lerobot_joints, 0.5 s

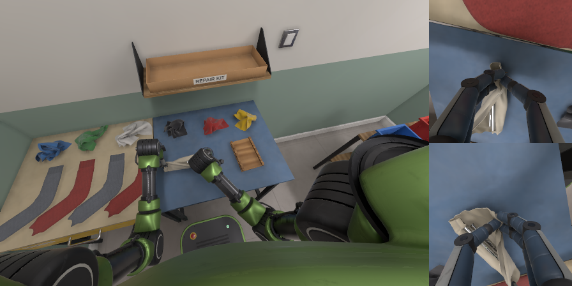R joints -36 -5 116 -33 -89 -126, 417 -51 842, -1 1 -100, -92 40 2, 0, tips 0 -8 145, 12 3 147, -12 4 147. L joints -9 1 111 -8 -80 -166, 496 169 842, -13 -2 -99, 99 11 -13, 0, tips 0 7 146, 12 -1 147, -12 -9 148. Torso joints 613. Base. Camera 100 -16 1604, 51 -12 -85, -23 -97 0
{"right_j1.pos": -35.5, "right_j2.pos": -5.2, "right_j3.pos": 116.3, "right_j4.pos": -32.6, "right_j5.pos": -88.6, "right_j6.pos": -126.5, "right_grip.pos": 0, "right_thumb_x.pos": 0.0, "right_thumb_y.pos": -8.0, "right_thumb_z.pos": 145.5, "right_index_x.pos": 11.5, "right_index_y.pos": 2.7, "right_index_z.pos": 147.1, "right_middle_x.pos": -11.5, "right_middle_y.pos": 4.0, "right_middle_z.pos": 147.1, "left_j1.pos": -8.5, "left_j2.pos": 1.3, "left_j3.pos": 110.6, "left_j4.pos": -7.8, "left_j5.pos": -80.4, "left_j6.pos": -166.2, "left_grip.pos": 0, "left_thumb_x.pos": 0.0, "left_thumb_y.pos": 7.2, "left_thumb_z.pos": 145.5, "left_index_x.pos": 11.5, "left_index_y.pos": -1.4, "left_index_z.pos": 146.8, "left_middle_x.pos": -11.5, "left_middle_y.pos": -8.5, "left_middle_z.pos": 147.7, "t1.pos": 613.2, "forward.pos": 0.0, "left.pos": 0.0, "turn_left.pos": 0.0}

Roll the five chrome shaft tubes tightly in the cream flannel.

{"right_j1.pos": -35.7, "right_j2.pos": -5.5, "right_j3.pos": 116.6, "right_j4.pos": -32.8, "right_j5.pos": -88.9, "right_j6.pos": -126.4, "right_grip.pos": 0, "right_thumb_x.pos": 0.0, "right_thumb_y.pos": 14.5, "right_thumb_z.pos": 133.0, "right_index_x.pos": 11.5, "right_index_y.pos": -15.0, "right_index_z.pos": 137.3, "right_middle_x.pos": -11.5, "right_middle_y.pos": -13.6, "right_middle_z.pos": 137.5, "left_j1.pos": -9.0, "left_j2.pos": 0.0, "left_j3.pos": 112.1, "left_j4.pos": -8.2, "left_j5.pos": -80.6, "left_j6.pos": -165.6, "left_grip.pos": 0, "left_thumb_x.pos": 0.0, "left_thumb_y.pos": -15.2, "left_thumb_z.pos": 132.9, "left_index_x.pos": 11.5, "left_index_y.pos": 16.2, "left_index_z.pos": 137.3, "left_middle_x.pos": -11.5, "left_middle_y.pos": 11.3, "left_middle_z.pos": 138.0, "t1.pos": 613.3, "forward.pos": 0.1, "left.pos": 0.0, "turn_left.pos": 0.0}
